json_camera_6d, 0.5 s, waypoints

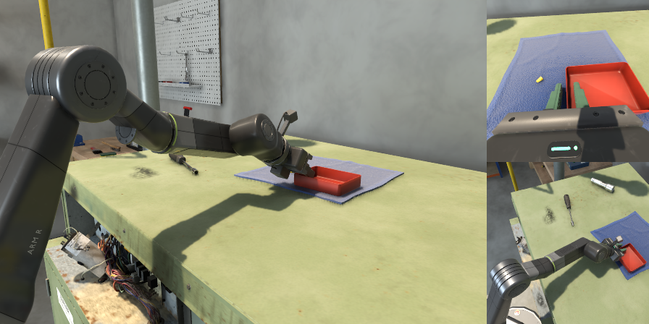R 154 27 934, 59 37 71, 72 16 -68, 22. Camera 1437, -1 -97 -25
{"arm": {"position": [0.154, 0.027, 0.934], "rotation": [0.372, -0.912, 0.170, 0.716, 0.165, -0.679], "gripper": 0.022}}

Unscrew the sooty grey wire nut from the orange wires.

{"arm": {"position": [0.107, -0.018, 0.889], "rotation": [0.416, -0.901, 0.121, 0.678, 0.219, -0.702], "gripper": 0.028}}
